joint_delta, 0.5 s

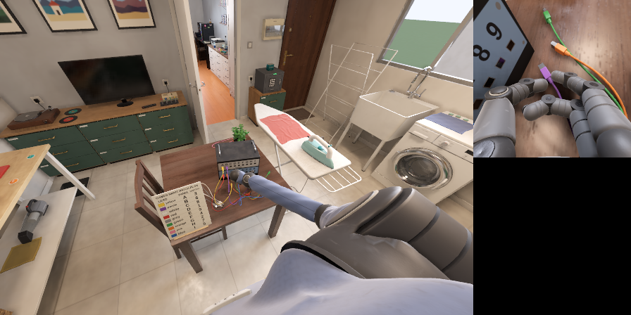R joints 10 36 -26 88 -7 -91 -144, 699 -556 761, 10 -60 -79, -98 6 -17, 0, tips 0 -19 167, 15 7 176, -15 -25 119. Torso joints 917. Base. Camera 124 -51 1738, 61 -39 -69, -54 -84 0

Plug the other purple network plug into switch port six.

R499498500494498501498500t500507498i500485491m500500500 B500500500
